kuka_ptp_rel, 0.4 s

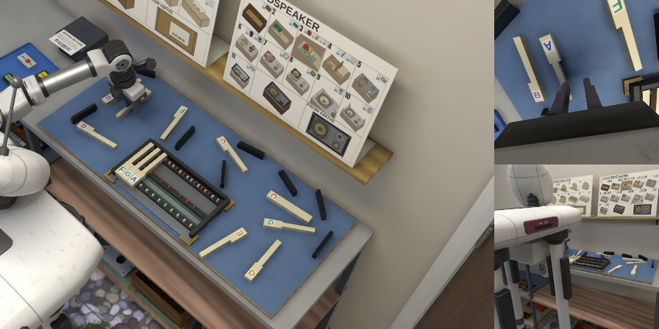R joints -82 104 79 100 76 90 -19, 698 241 59, 13 -1 -99, -4 -100 1, 27. Torso joints 446. Base. Camera -78 -715 1480, 48 33 -81, 65 -76 7

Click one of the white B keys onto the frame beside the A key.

PTP_REL {A1 3.42, A2 -2.09, A3 1.83, A4 -14.47, A5 2.86, A6 -1.54, A7 12.58}
